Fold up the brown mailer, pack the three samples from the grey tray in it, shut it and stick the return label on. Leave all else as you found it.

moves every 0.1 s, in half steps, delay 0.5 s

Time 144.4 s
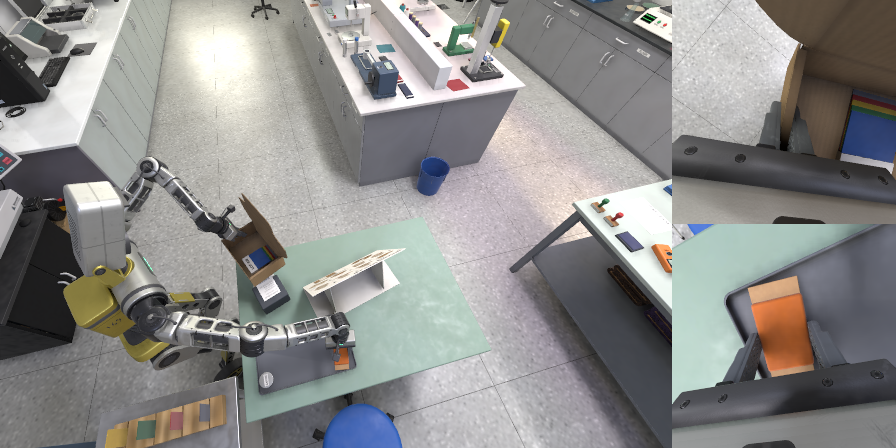C555 R502806304503596472400500490057e435731302 L393771422536588530566498425009e321696448

R417446511500460502500
R409444514500456502500
R407444520500452502500
R408444528500452502500
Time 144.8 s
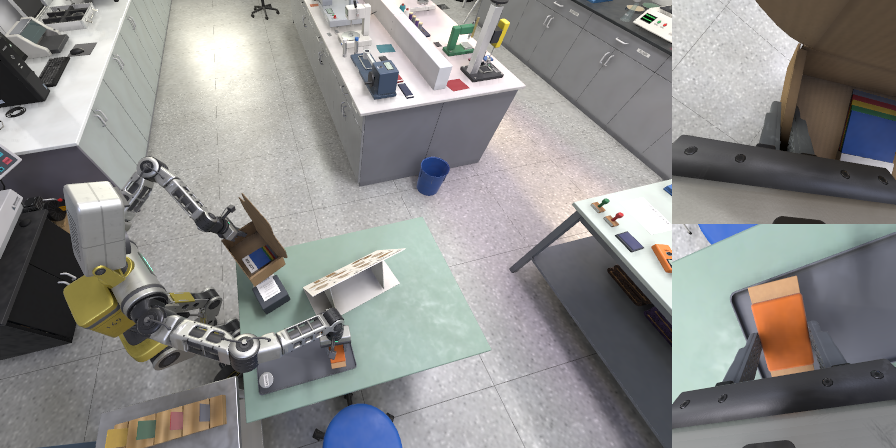C555 R497794305506596473402501481057e432721288 L393771422536588530566498425009e321696448

R411446540498452502500
R414448555498450502500
R421452567500450502500
R428456578500450502500
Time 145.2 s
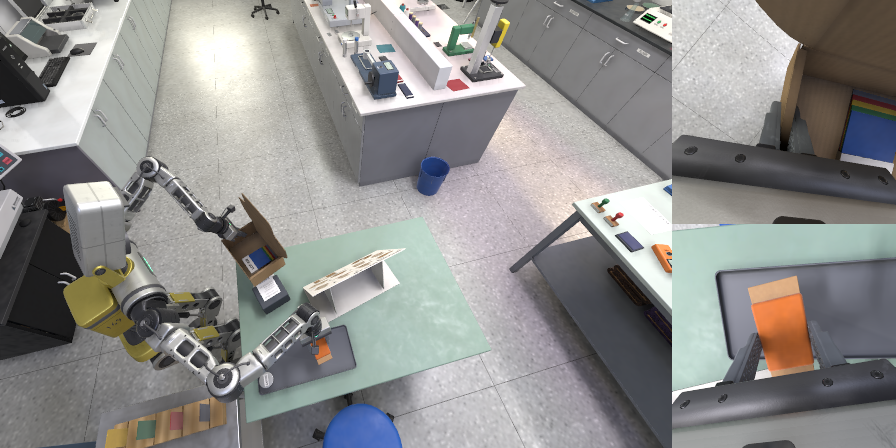C555 R480782307513596476411501454057e423720269 L393771422536588530566498425009e321696448

R435460588500452502500
R444464597500454502500e537460555
R448468601500456502500e537448563
R448470603500456500500e536448571
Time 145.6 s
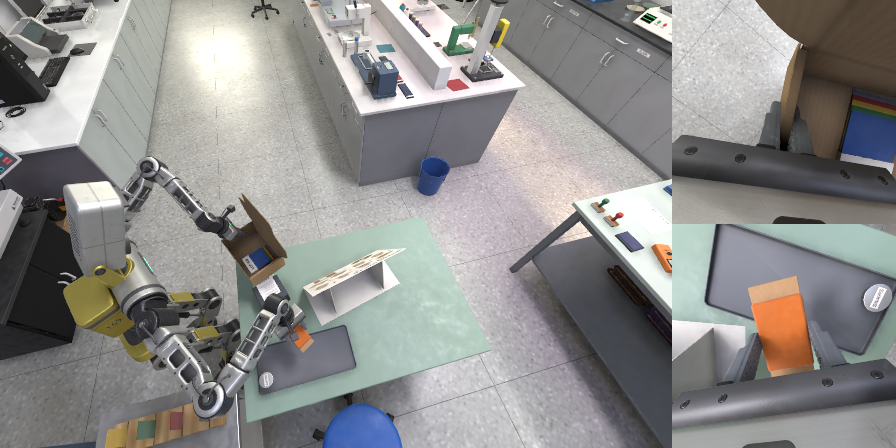C555 R459769317522596483437501422057e417722262 L393771422536588530566498425009e321696448

R446472601500454500500
R442474599500452502500
R440478599500450502500
R440482595500448502500
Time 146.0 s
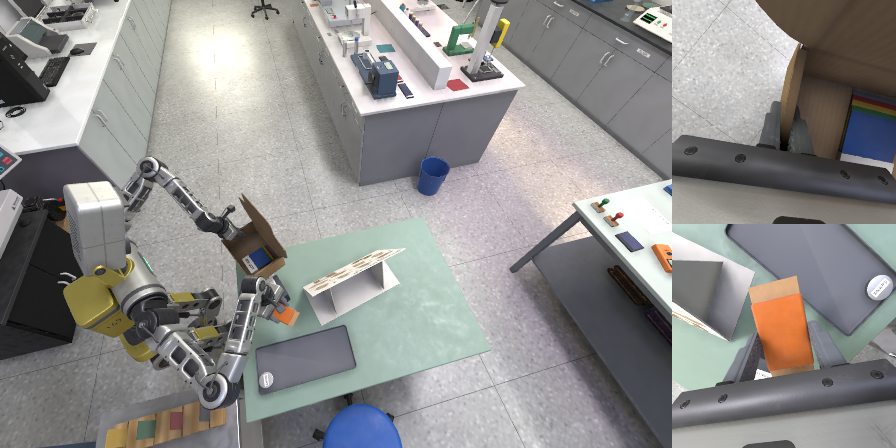C555 R447761333526596490463500407057e422718268 L393771422536588530566498425009e321696448

R439486591502446502500e509466578
R439490587502446500500
R441492583502446500500
R441498583500446502500
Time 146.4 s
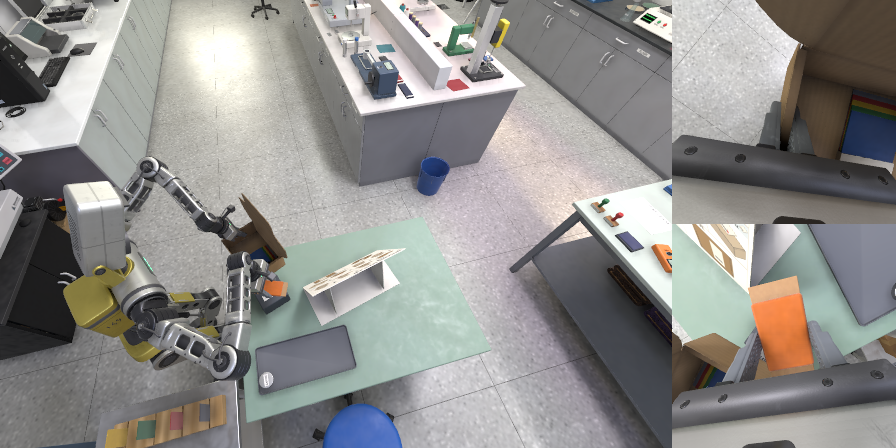C555 R435755355528596499496500400057e429707284 L393771422536588530566498425009e321696448

R450510576500452502500
R475538560502468500500
R498562542502482500500e505522534
R508572523e506526522
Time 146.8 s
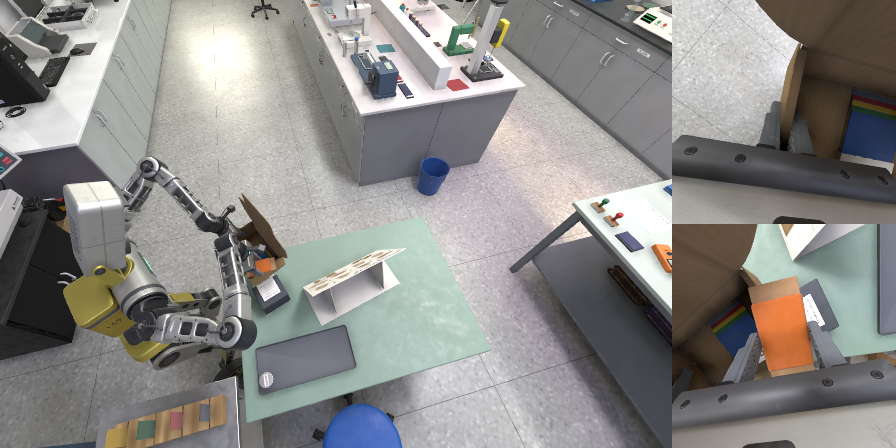C555 R422752374526596509535499406057e431700301 L393771422536588530566498425009e321696448

R511568511e507528511
R506556501
R504544500
R502530500
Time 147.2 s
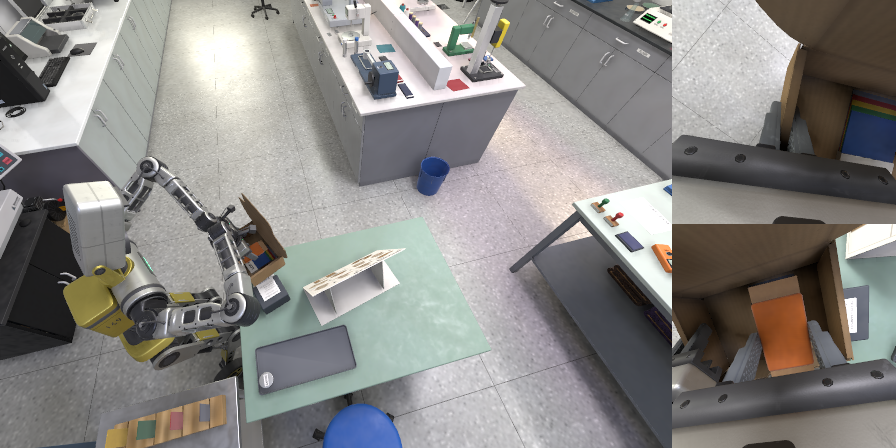C555 R412757391521596518565500424057e432701317 L393771422536588530566498425009e321696448

R500520500
hold
R500504500
hold
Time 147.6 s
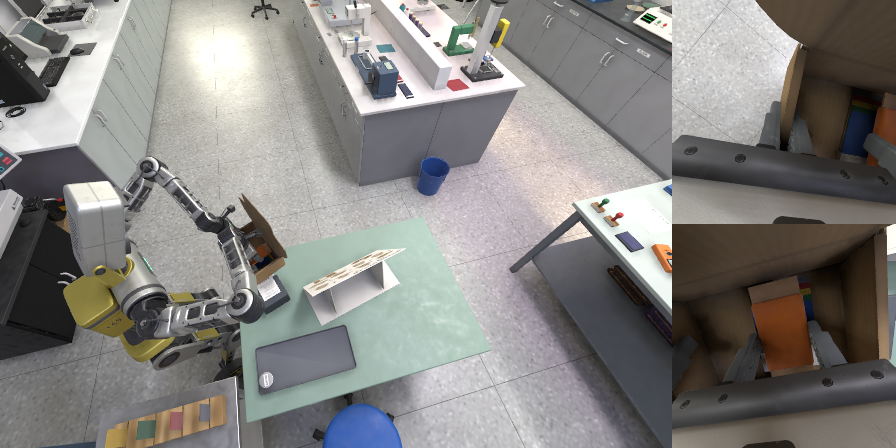C555 R414770394520596518566500425057e433706319 L393771422536588530566498425009e321696448

hold
R500500500500500500515
hold
hold
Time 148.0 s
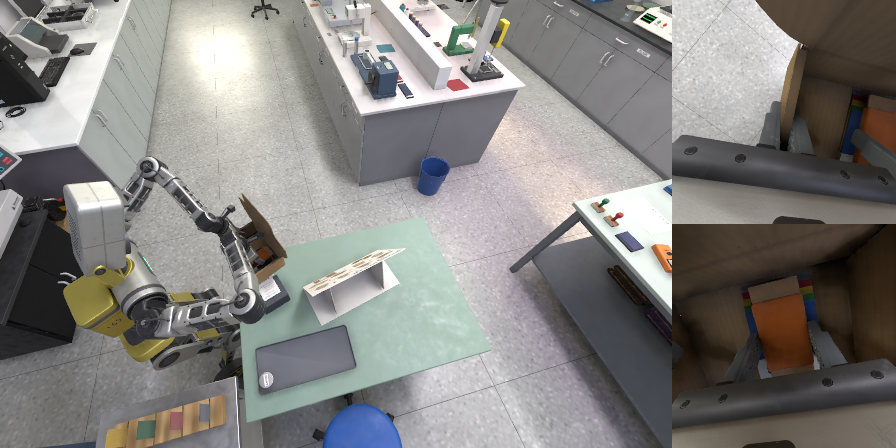C555 R414774394520596518566500425057e433708320 L393771422536588530566498425009e321696448

hold
R498490498
R498466496
R496436496
R495410492
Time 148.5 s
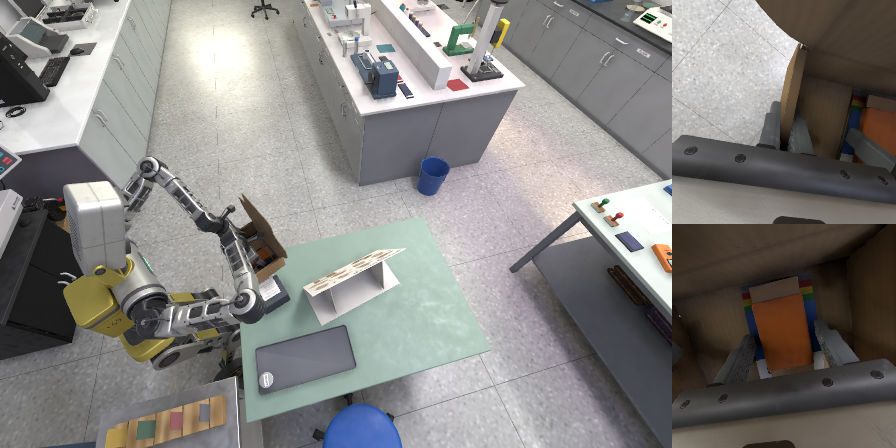C555 R414774394520596518566500425072e433708320 L393771422536588530566498425009e321696448

R498402480500502500500e490454471
R514420451500508500500
R530450423500512500497
R540486404500514500500
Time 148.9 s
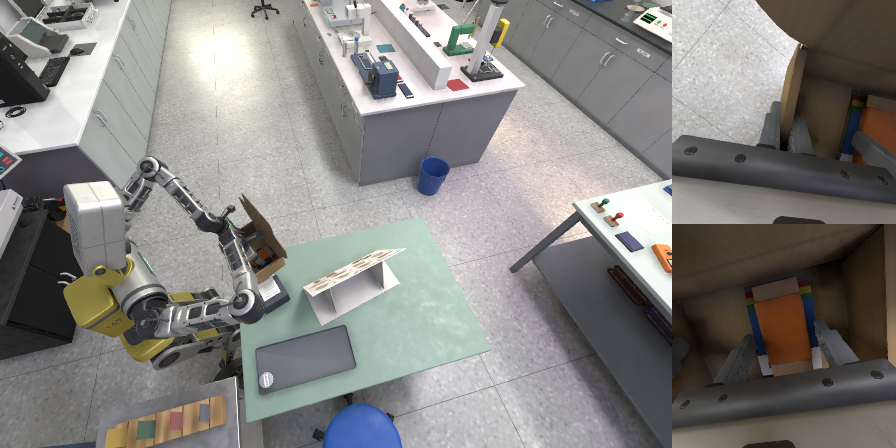C555 R413769393520596518566500425072e433707319 L393771422536588530566498425009e321696448

R546512398498516500500
R543524396498516500500
R541528396498516500500
R537534397500516500500
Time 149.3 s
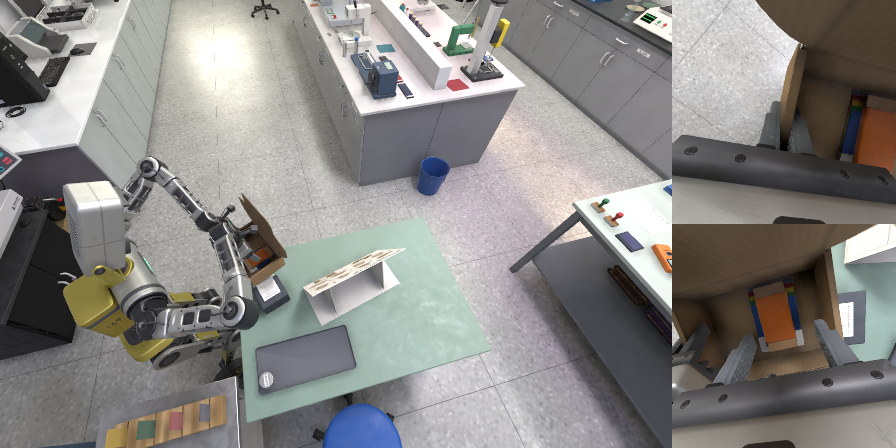C555 R415751386521596518563500423072e431699312 L393771422536588530566498425009e321696448

R535540397500514500500
R531544397498512500500
R526542403498512500500
R522532422498510498500
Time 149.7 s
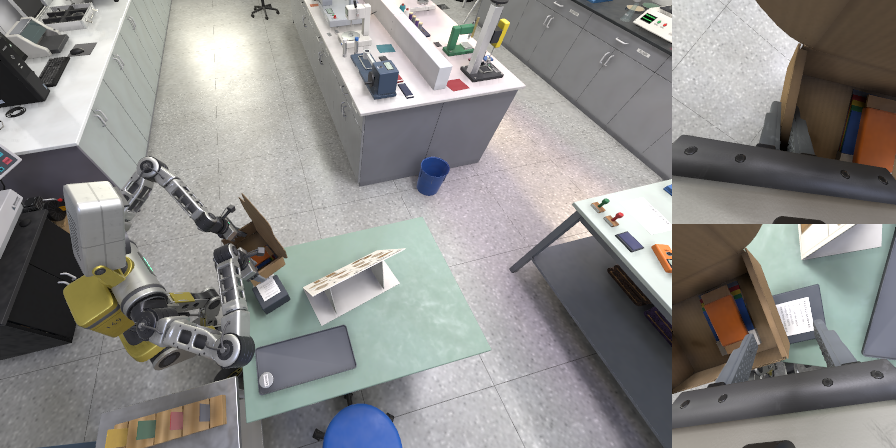C555 R424753364523596515554501416069e430706289 L393771422536588530566498425009e321696448

R519524440498508498497
R518522448500506500500
R516522449500506500500e455534466
R514520447500508500500
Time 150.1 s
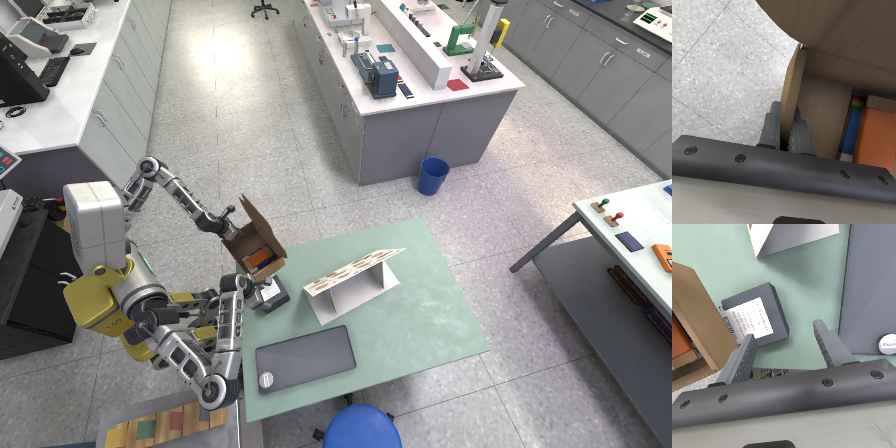C555 R432762342524596513546501411069e421718266 L393771422536588530566498425009e321696448

R510520447500506500500
R507522445498506500500
R505520445498506500500
R501520444500506500500
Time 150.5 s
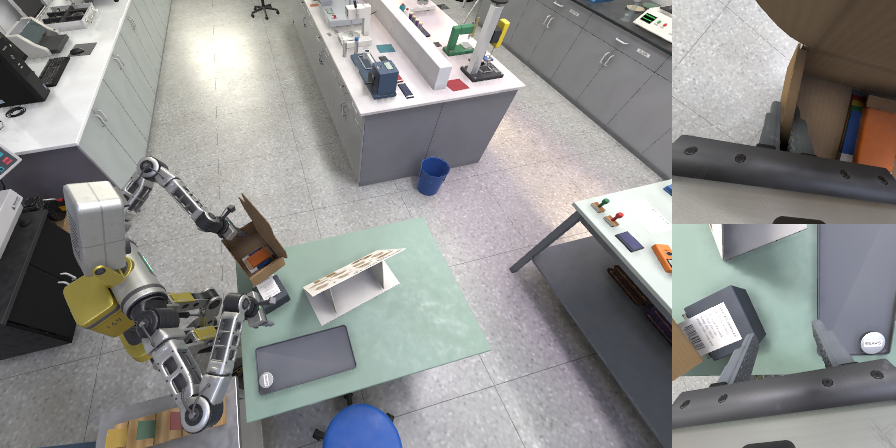C555 R436768329525596512540500409066e409726254 L393771422536588530566498425009e321696448

R497520444500506500500e438530475
R495520444500506498500
R493522440500506500500
R483530421500508500500
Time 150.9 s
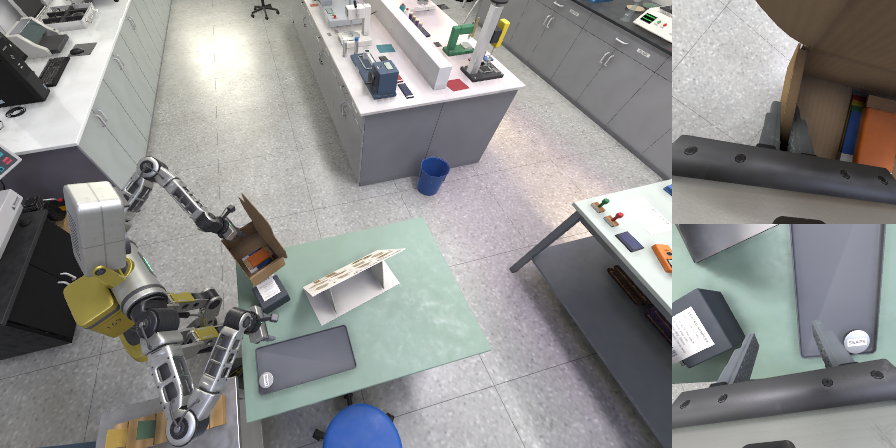C555 R438772318525596510536500407066e399733247 L393771422536588530566498425009e321696448

R476536404500512500497e386526485
R478542400500512500500e389524493
R485546413498510500500e413496495
R493550444e451462490
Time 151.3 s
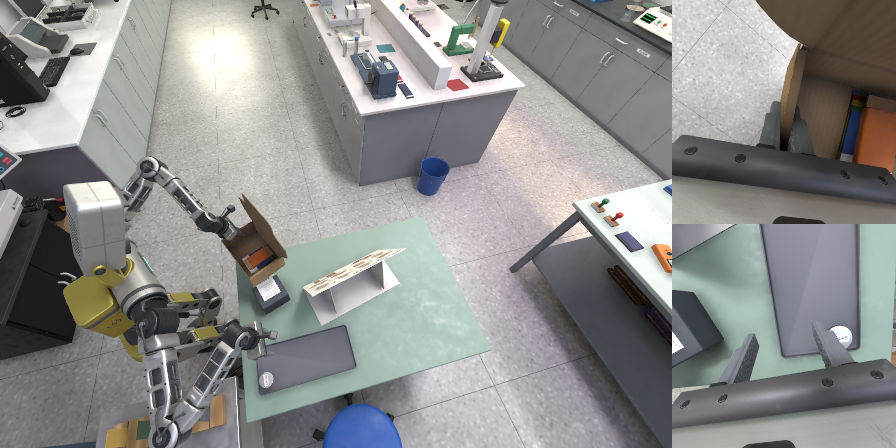C555 R437776305526596509532500405066e386738242 L393771422536588530566498425009e321696448

R498546472e483456491
R499528490e496474494
hold
hold
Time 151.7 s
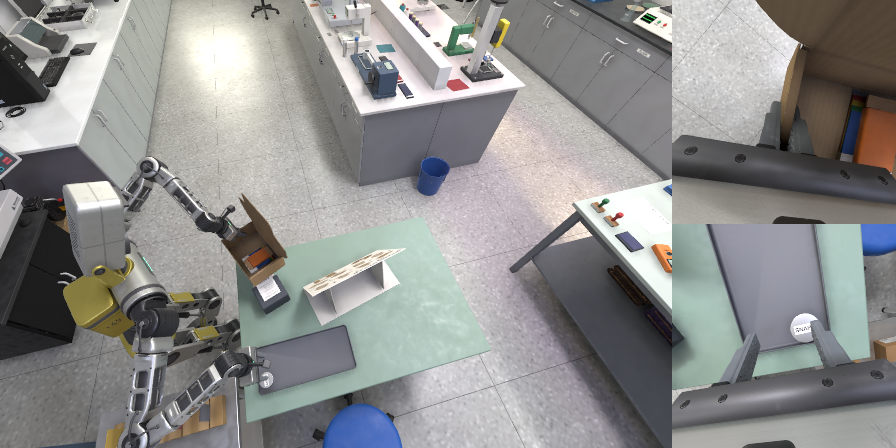C555 R433785286527596508525501403063e364743239 L393772422536588530566498425009e321696448

hold
hold
R496522500500498500500e500490498
R494546501500496500500e504478496
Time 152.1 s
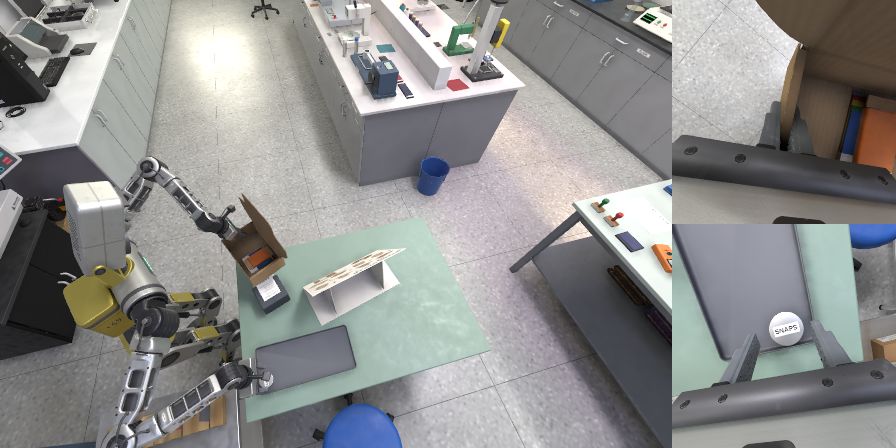C555 R433792280527596506524500403063e358736237 L393771422536588530566498425009e321696448

R494550501500496500500e510472495
R496542500e516472497
R498536500500498500500e520470496
R500530500e524472498
R500518500e514486499
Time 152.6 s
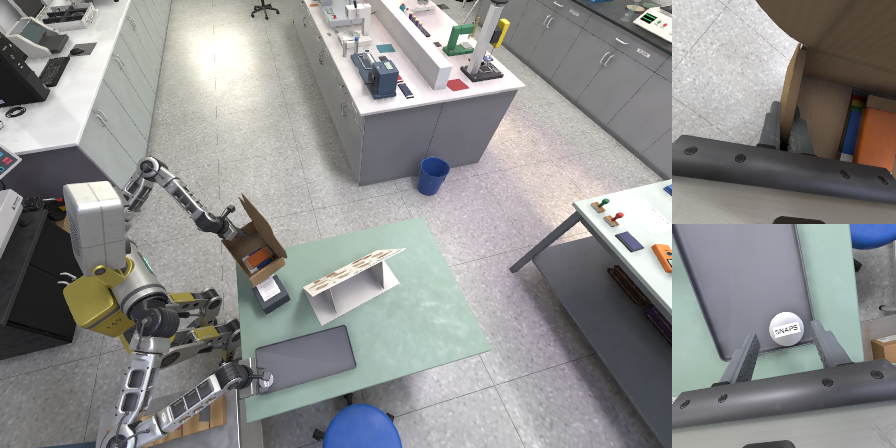C555 R432794280527596506524500403063e358735237 L393771422536588530566498425009e321696448

Re504496500
hold
R500500500500500500493
R500500500
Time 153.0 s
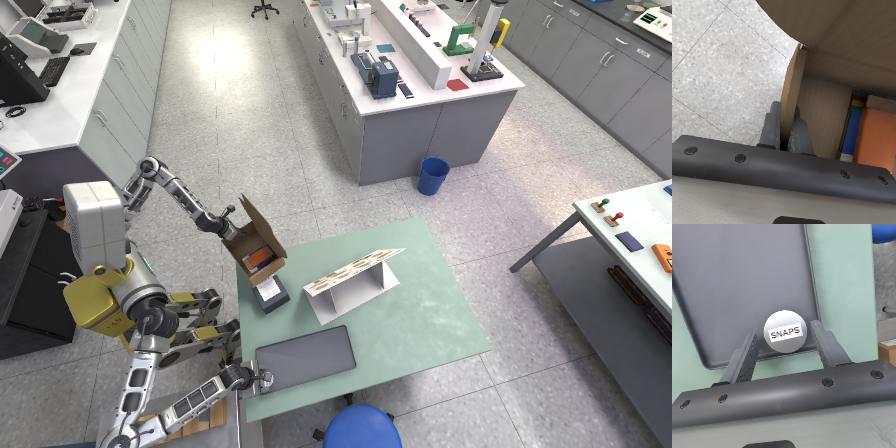C555 R432804280526596507526500404063e362728236 L393771422536588530566498425009e321696448

R500500500500500500493
hold
R500500500500500500493
hold
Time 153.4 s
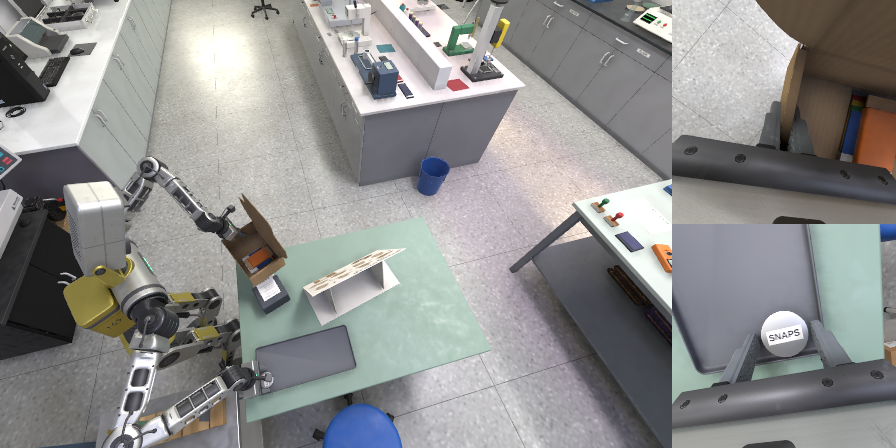C555 R432806280526596507526500404063e363727236 L393771422536588530566498425009e321696448

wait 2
R500474504e504470498
R501446514500498500500e504458500 Le500498500
R502436542500494500500
R504440568500490500500
R513448585500486500500
